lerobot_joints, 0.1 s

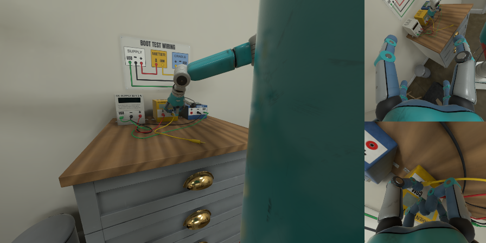R joints 61 97 -70 102 60 -58 -17, 505 -597 56, 49 -39 -78, 62 79 0, 16, tips 0 -14 111, 11 0 74, 0 15 111, -1 0 74. L joints 87 58 -15 106 -68 86 -65, 384 127 428, 26 -79 -55, -87 -45 23, 126, tips 0 73 123, 73 0 123, 0 -73 123, -73 0 123. Torso joints 406. Base. Head -58 13. Camera 127 -79 156, 52 -83 -23, -85 -53 0
{"right_j1.pos": 61.5, "right_j2.pos": 96.7, "right_j3.pos": -70.5, "right_j4.pos": 101.6, "right_j5.pos": 60.4, "right_j6.pos": -57.6, "right_j7.pos": -16.7, "right_grip.pos": 13, "right_thumb_x.pos": 0.0, "right_thumb_y.pos": -14.5, "right_thumb_z.pos": 110.8, "right_index_x.pos": 11.0, "right_index_y.pos": 0.0, "right_index_z.pos": 74.0, "right_middle_x.pos": 0.0, "right_middle_y.pos": 15.0, "right_middle_z.pos": 111.1, "right_ring_x.pos": -0.7, "right_ring_y.pos": 0.0, "right_ring_z.pos": 73.6, "left_j1.pos": 86.9, "left_j2.pos": 58.0, "left_j3.pos": -15.0, "left_j4.pos": 105.7, "left_j5.pos": -68.4, "left_j6.pos": 85.6, "left_j7.pos": -64.8, "left_grip.pos": 100, "left_thumb_x.pos": 0.0, "left_thumb_y.pos": 72.7, "left_thumb_z.pos": 123.1, "left_index_x.pos": 72.8, "left_index_y.pos": 0.0, "left_index_z.pos": 123.1, "left_middle_x.pos": 0.0, "left_middle_y.pos": -72.8, "left_middle_z.pos": 123.1, "left_ring_x.pos": -72.8, "left_ring_y.pos": 0.0, "left_ring_z.pos": 123.1, "t1.pos": 406.1, "forward.pos": 0.0, "left.pos": 0.0, "turn_left.pos": 0.0, "pan.pos": -57.9, "tilt.pos": 13.2}

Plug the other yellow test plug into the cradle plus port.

{"right_j1.pos": 63.6, "right_j2.pos": 99.3, "right_j3.pos": -68.9, "right_j4.pos": 105.0, "right_j5.pos": 65.5, "right_j6.pos": -62.6, "right_j7.pos": -18.0, "right_grip.pos": 13, "right_thumb_x.pos": 0.0, "right_thumb_y.pos": -14.5, "right_thumb_z.pos": 110.8, "right_index_x.pos": 89.0, "right_index_y.pos": 0.0, "right_index_z.pos": 114.0, "right_middle_x.pos": 0.0, "right_middle_y.pos": 15.4, "right_middle_z.pos": 111.3, "right_ring_x.pos": -91.9, "right_ring_y.pos": 0.0, "right_ring_z.pos": 112.4, "left_j1.pos": 86.9, "left_j2.pos": 58.0, "left_j3.pos": -14.9, "left_j4.pos": 105.8, "left_j5.pos": -68.4, "left_j6.pos": 85.6, "left_j7.pos": -64.8, "left_grip.pos": 100, "left_thumb_x.pos": 0.0, "left_thumb_y.pos": 72.7, "left_thumb_z.pos": 123.1, "left_index_x.pos": 72.8, "left_index_y.pos": 0.0, "left_index_z.pos": 123.1, "left_middle_x.pos": 0.0, "left_middle_y.pos": -72.8, "left_middle_z.pos": 123.1, "left_ring_x.pos": -72.8, "left_ring_y.pos": 0.0, "left_ring_z.pos": 123.1, "t1.pos": 406.2, "forward.pos": 0.0, "left.pos": 0.0, "turn_left.pos": 0.0, "pan.pos": -57.9, "tilt.pos": 13.2}
